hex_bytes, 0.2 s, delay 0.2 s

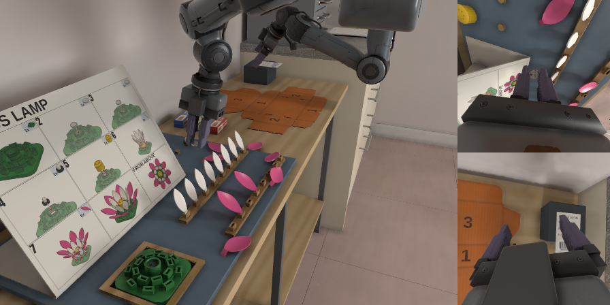R 113 380 1567, -48 79 39, 20 -33 92, 94. L -78 399 837, -20 98 -2, 92 18 -34, 19. Base. Camera 512, 0 46 89, 100 0 0

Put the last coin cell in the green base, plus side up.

8008008008008008000005CE8C083B7E27B377FD44800800800
